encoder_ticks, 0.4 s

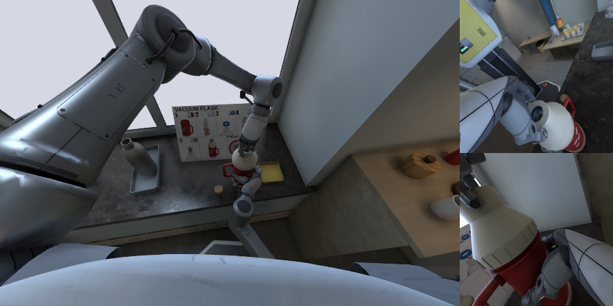R joints -11 0 -41 91 -76 -52 157, 515 -44 99, 81 39 -44, 43 -90 -1, 94, tips 9 -6 133, 26 106 136, 7 104 136, -10 102 132. L joints 101 12 -122 63 -34 86 24, 519 -39 260, 0 0 -100, 92 -38 0, 35, tips 13 -15 134, 16 -84 135, 7 -48 68, -11 -47 60. Torso joints 656. Base. Head 3 54. Camera 127 3 770, 58 3 -81, 5 -100 0
1925,2049,1582,3080,1181,1453,3836,94,9,-6,133,26,106,136,7,104,136,-10,102,132,3203,2187,656,2759,1664,3027,2321,35,13,-15,134,16,-84,135,7,-48,68,-11,-47,60,656,0,0,2048,2083,2663

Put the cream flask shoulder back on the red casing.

1925,2049,1582,3080,1181,1454,3836,80,-6,34,132,26,94,138,6,87,135,-9,98,132,3202,2187,656,2759,1665,3026,2324,34,13,-14,134,16,-84,135,7,-48,68,-11,-46,60,656,0,0,2048,2083,2663
